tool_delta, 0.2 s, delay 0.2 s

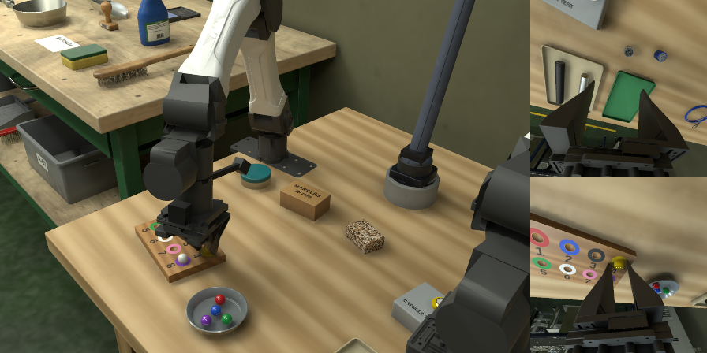R -94 571 697, -5 99 -15, 92 -1 -39, 26. L 245 488 394, 0 100 3, 76 2 -65, 75. Camera 599, 0 53 85, 100 0 0

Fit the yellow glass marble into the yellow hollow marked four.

R495501488500496500503
